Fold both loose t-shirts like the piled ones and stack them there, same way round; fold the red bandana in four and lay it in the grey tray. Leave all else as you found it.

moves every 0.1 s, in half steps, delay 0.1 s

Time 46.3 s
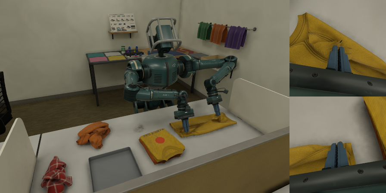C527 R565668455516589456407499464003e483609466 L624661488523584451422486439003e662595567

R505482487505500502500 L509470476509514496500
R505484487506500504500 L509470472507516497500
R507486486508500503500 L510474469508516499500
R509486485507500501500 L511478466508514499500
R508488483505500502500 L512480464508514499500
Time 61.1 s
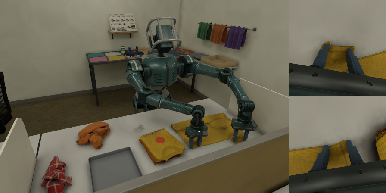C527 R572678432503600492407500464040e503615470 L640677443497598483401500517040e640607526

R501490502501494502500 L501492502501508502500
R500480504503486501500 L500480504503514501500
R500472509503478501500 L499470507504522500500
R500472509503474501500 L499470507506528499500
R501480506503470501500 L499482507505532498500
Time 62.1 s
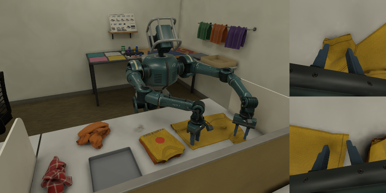C527 R572672435503600495427499432040e502613469 L640671446494599489415501553040e640605526

R499500503501468502497 L501500506503532497500
R499500503503470501500 L500500504503532497500
R497500503501470502500 L500500504501532497500
R497500503501468502500 L500502504501530497500
R497500503501468502500 L500502504501530497500
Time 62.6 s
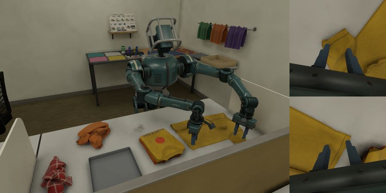C527 R571671436503600497450499414037e501612469 L640671447494600492434502575037e640606526

R497500503501468502500 L500500504503532497500
R496500502501468502500 L500500504503532497500
R496500502501468502500e504494498 L500500504502532499500
R496500502502468504500 L502500504502532499500
R496500502501468502500 L502500504501530497500
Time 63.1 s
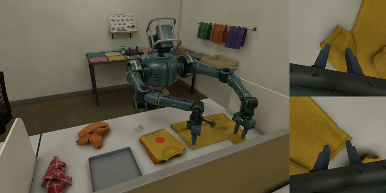C527 R570671437502600498481499402037e501612469 L640671448495600496462502592037e639606525

R496500502501470502500 L499502503503530497500
R496500500501470502500 L499500503503532497500
R496500500501468502500 L501500502501532497500
R495500498501468502500 L502500504501532497500
R495500498501468502500 L502500504501530497500
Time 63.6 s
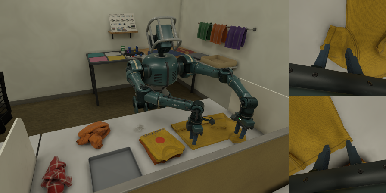C527 R569671437501600500510499401037e501612469 L640671449497600498490501600037e638606524

R495500498501470502500 L501500502501530497500
R493500499501474502500 L501500502501526497500
R496500500501480502500 L500500500501520497500
R498500501
R500500500
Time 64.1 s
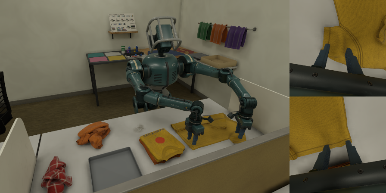C527 R568671436500600500532500405037e500612469 L640671449499600500512500599037e638606524

R500500500500500500500
hold
R500500500500500500497 L500502500500500500497
R500502496 L499504494
R502506490500500500497 L499506487500500500495
R503510488 L497510484
R502514486 L497514484
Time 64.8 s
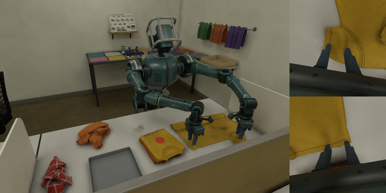C527 R568672436500600500533500406031e501613469 L640672448500600500513500599032e636607523

R502516490 L497516488
R502518495 L499518492
R501516497 L499518498
R500514500 L500514500500500500497
R500508500
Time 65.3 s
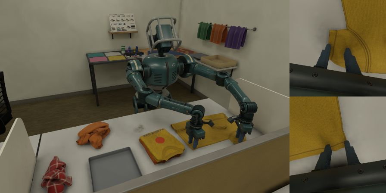C527 R568676433500600500533500406031e503615470 L639676446499600500513500599032e632610520

L500502500
R500500500500500500497
hold
hold
hold
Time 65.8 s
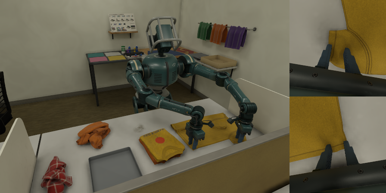C527 R568677433500600500533500406028e503615470 L639677446499600500513500599029e632610520

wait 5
R500502500 L500502500
R500504500 L500504500
R500506500 L500508500
R500506500 L500508500
R500508500 L500508500
R500508500
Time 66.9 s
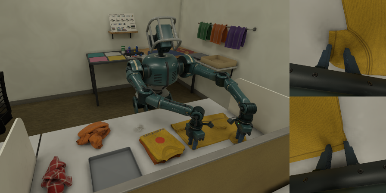C527 R568678433500600500533500406028e503616470 L640677446500600500513501599029e632611519

R500508500
L500510500
hold
R500510500500500500497 L500508500503500501497
hold
R499508503500500500495 L499508503502500499494
L501510506
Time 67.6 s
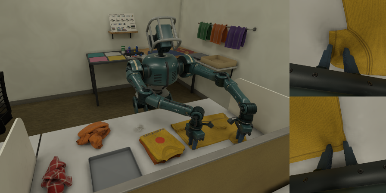C527 R568678434500600500533500406026e503616470 L640677445499600500513500599026e631611519

R499508503500500500497 L501510506
R498508505 L501508506501500502497
R498508505502500499496 L501508506503500501492
R498508505 L501510508503500501500
R497508503500500500497
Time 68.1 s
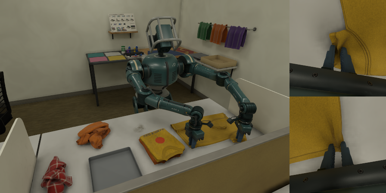C527 R568678435500600500533500406015e502616470 L640677446500600499513501599013e633610520

R498508505 L501508506503500501497
R499508503501500502496 L501508506503500501494
R498508505 L501510508
hold
R498508505500500500497 L501508508502500499497
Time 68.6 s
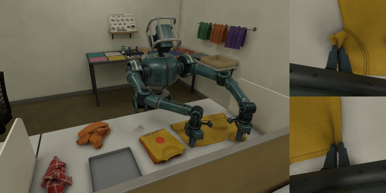C527 R568678435500600500533500406006e501616469 L640677447499600499513501599005e635610521

hold
R498510505 L502510505
R498508505 L501508506
hold
L502510504
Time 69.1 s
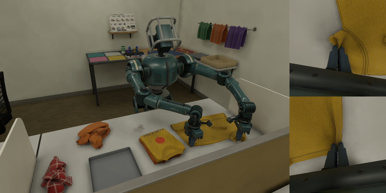C527 R567678436500600499533499406004e500616469 L640677448500600499513501599003e636610522

R499510503
L502508504
hold
hold
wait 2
Le498488495
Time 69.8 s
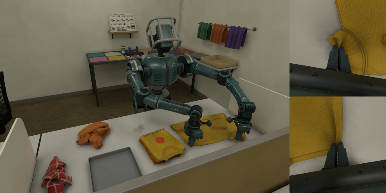C527 R567678436500600499533499406004e500616469 L640677449500600499513501599003e636610523

Re500510500 Le493476494
Le490476491
Le489476494
Le485474491
Le485478491
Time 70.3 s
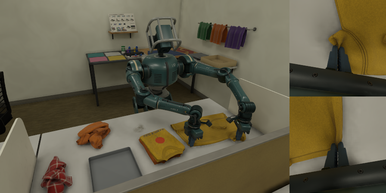C527 R567678437500600499533499406004e500617469 L640677449500600499513501599003e635604521

Le483478490
Le481478491
L503508501
hold
hold
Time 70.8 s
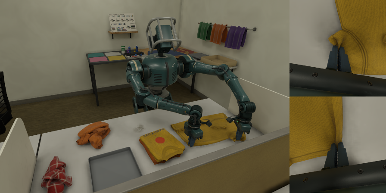C527 R567678437500600499533499406004e500617469 L640677449500600500513501599003e631598519

R498508501 L501508502
R498504501500500500500 L501500502500496500500
R498500501497500499500 L500490504497490499500
R499494503 L499476507495486498500
R497486503495500498500 L497466508495482498500e521470523
R497482503493500499500 L496464511495482498500e529480526
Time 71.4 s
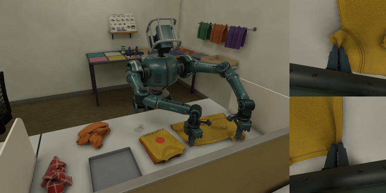C527 R567677437501600498533498406004e499617469 L640674450501600497506503600003e632595521

R498484505493500499500 L495466513493482499500e531478530
R499486507495500498500 L495466518494482501500e528474534
R497486508494500496500 L494468520494482501500e528478534
R497488508495500498500 L491472524493482499500e531484536
R496488511495500498500 L490476526493482499500e530486537
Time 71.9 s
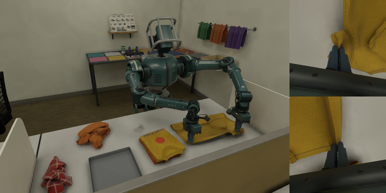C527 R566673438503600492533492406004e494614468 L638666453502600492491508599003e640588529

R496490511495500498500 L489478529494482501500e530490537
R496492511492500497500 L487480530494482501500e528492538
R497494512493500499500 L488484532494480501500e528496538
R494494511495500498500 L488488532494480501500e523494538
R495496513495500498500 L489492534494482501500e520492535
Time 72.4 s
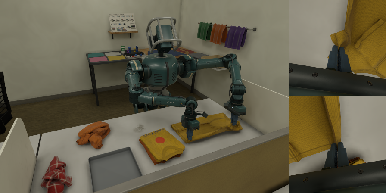C527 R565670441504599486533485407004e490613467 L635660462504599486472515595003e648586540

R495498513495500498500 L489496534494482501500e520496535
R494500511493500499500 L487500534494482501500e523506536
R494502511493500499500 L486502532492482501500e522508534
R495502513495500498500 L488506532492482501500e517506529
R495504513495500498500 L490510531493482503500e512498527
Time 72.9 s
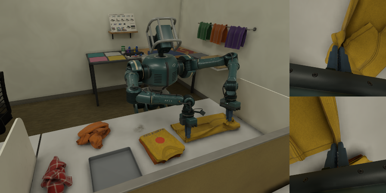C527 R564670445506598480533479408004e487612466 L632659471506598479457521588003e653586549

R496508511495500498500 L490516531495482502500e511500524
R496508511492500497500 L491518528495482502500e514514522
R496508511492500497500 L491520524492482501500e516524521
R497510508495500498500 L493524523492482501500e516526521
R498510505495500498500 L492526521493484503500e509514516
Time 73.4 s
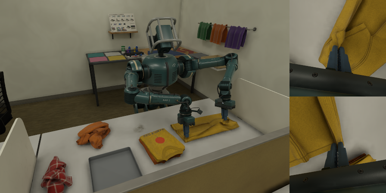C527 R563672448508596474532473409004e484613466 L629664478508596474443526578003e657588555

R498510505495500498500e496498500 L494528516493484503500e507510510
R498512505493500499500 L494530511493482503500
R499512503493500499500 L496530511493482503500
R499512503495500498500 L498526505493486503500
R498508501497500497500 L499520503495490502500e503518503
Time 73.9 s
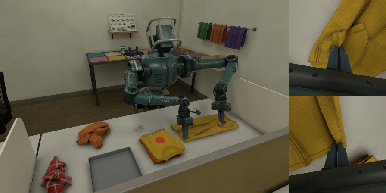C527 R562675449510595469532467411004e483614466 L628671482510595469431529566003e659592558

L500512500496494502500e503516503
R500504500
L500500500
R500502500
hold
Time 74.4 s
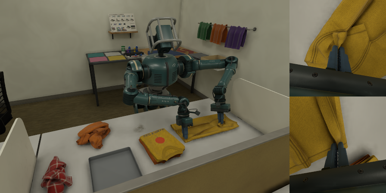C527 R562676449511594468531466411004e482614466 L627673482510594467428530563003e660595559

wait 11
R497500503503500503500 L497500503504500500500
R497500508508500503500 L492500508510500502500
R498500510511500504500 L491500509512500503500
R497500512511500504510 L491500509512500503510
R498498510511500504506 L492498508511502504508
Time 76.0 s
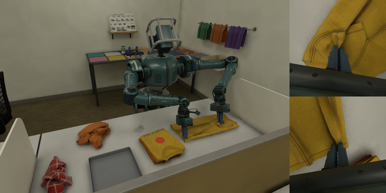C527 R562676450509595472532470410004e482614466 L626673483509595472428526564003e659594557

R498498505512500503508 L495498504511502504512
R498498505512500503500 L497498503511500504500
R498500505511500504509 L495500504512500503508
R498498505511500504500 L494500505512502501500
R497498508511500504500 L492500506512502501503
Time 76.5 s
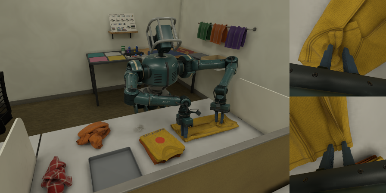C527 R561675452506598483533482407019e483615466 L625673485505598483428516567024e658594555

R496500511511500504500 L491500510511500504500
R495500513511500504500 L490500511511500504500
R495500513511500504500 L488500512512502503500
R495500513512500503503 L486500513512502503500
R493500514512500503500 L486500513511500504500
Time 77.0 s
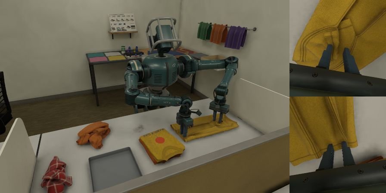C527 R560675455502600492533492406019e484615466 L622673487503600493428507569027e657593552

R494500516510500502500 L488500512510500502500
R494500516505500502500 L486500513
R494500516 L487500515503500501500
R494500516 L489500514
R493500514 L488500512
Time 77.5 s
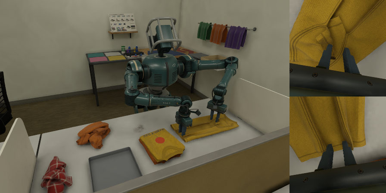C527 R559675459500600500534500406022e484616466 L618673491501600500428500570027e656593550

R495500513 L488500512
R495500513e497492499 L488500512
hold
hold
hold
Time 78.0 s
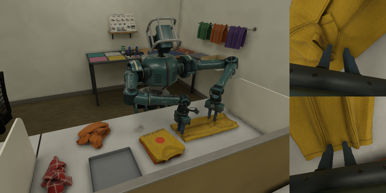C527 R557675462500600499534499406022e482615466 L616673494500600500428500570027e657593551

hold
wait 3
R498480501 L496478502
R496458502500502500500 L492458501e495476502
R492444501500504500500 L488450499500498500500
R486448502500508500504 L483458497500492500500
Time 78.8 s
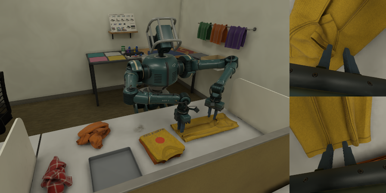C527 R557671463500600500533500406022e482613466 L615669494500600500428500570027e656591552

R478462505500518500500 L478474490500482500500
R475474507500526500503 L474486485500474500500
R468484512500530500500 L473496484500470500500
R463488514500530500503 L470498481500470500503
R455490518500530500500 L465498476500470500500
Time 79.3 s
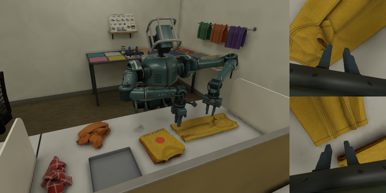C527 R551661464500600499516499401029e476609466 L609662491500600500417500556027e653587548

R454490520500530500504 L462496473500470500500
R453490523502530499500 L459498472500470500500
R451492524503530501503 L458498470499470498500
R450494526501530502500 L456500469499470498500e464488459
R454494529500530500503 L454500470500470500500e462488460
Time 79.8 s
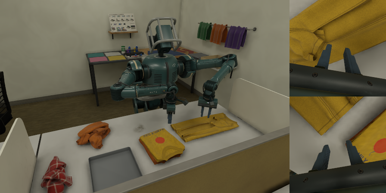C527 R539659470500600500488500401039e464608468 L599661484500600500405500531030e646585538

R458492529500530500500 L454498470500470500500
R463492530500530500500 L453500468500470500503
R467490530500528500500 L451500469500470500500
R473490532502528499500 L450502472498472501500
R476490535503530501500e477488508 L447508473498474501500
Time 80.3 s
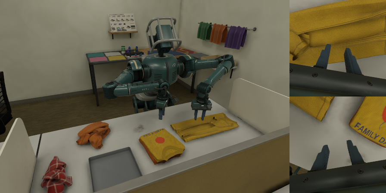C527 R528657478500600500461500408042e453607471 L586661476500600501400500504033e636584527

R476490535501530502503 L444514472500476500500
R479488536500530500500 L441522470500476500500
R479488536500530500500 L438526469499476498500
R479488538500530500500 L434532470497476499500
R481488537500528500500 L434534470498478501500
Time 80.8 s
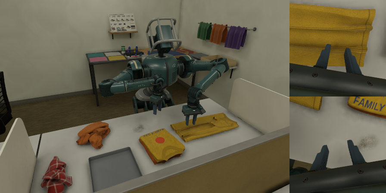C527 R522654487500600500437500422045e448605473 L571666468500600501402500480033e622587517

R486490532501524502500 L443530475500482500500e441518471
R489494525501518502500 L459522481500486500500
R495496513500510500500 L478512490498492501500
hold
R500500500 L499500498
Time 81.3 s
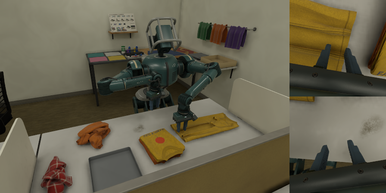C527 R518651494500600500424500435045e447603473 L558672463500600501406500466033e609592510

hold
hold
L501504502
L501510502
L501514502
L501514502
